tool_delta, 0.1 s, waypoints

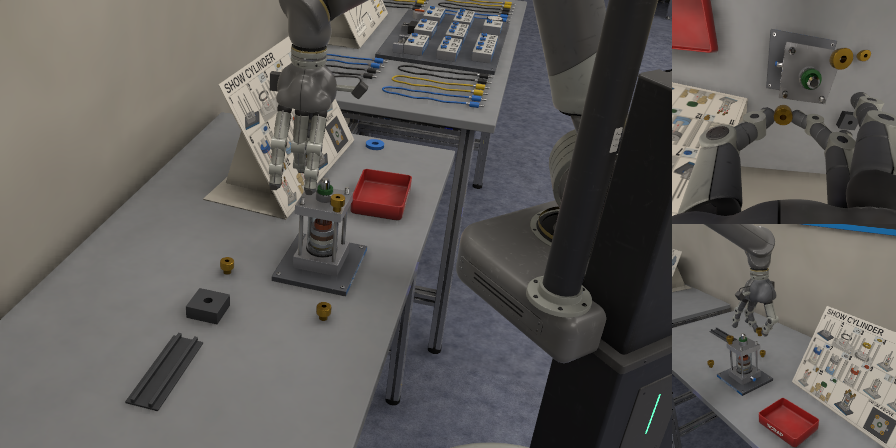R -21 622 1263, 0 100 0, -17 0 -99, 19, tips 0 -24 176, 30 95 176, 0 19 178, -30 94 177. Base. Camera 824, 3 51 86, 100 -6 0

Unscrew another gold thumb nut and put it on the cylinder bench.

R425513537500500551485t500506498i500501499m500489496r500501499 B500500500
